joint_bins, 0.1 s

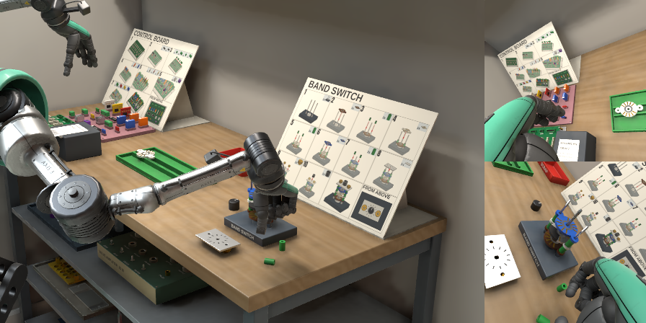R joints -42 51 84 78 92 -88 -55, 199 -713 918, -1 1 -100, 100 9 0, 15, tips 18 26 106, 18 67 108, 6 43 74, -10 40 66, -22 39 60. L joints 121 13 -81 90 -105 95 -105, 506 -67 1127, 0 0 -100, -100 0 0, 96, tips 15 12 123, 21 -106 124, 4 -106 125, -13 -107 122, -28 -104 102. Torso joints 213. Base. Camera -989 -1151 1525, 87 36 -34, 39 -92 1

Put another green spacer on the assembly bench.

132 136 121 108 133 125 125 38 128 128 128 128 128 128 128 128 128 128 128 128 128 128 128 128 127 128 127 128 128 128 255 128 128 128 128 128 128 128 128 128 128 128 128 128 128 128 128 128 128 128
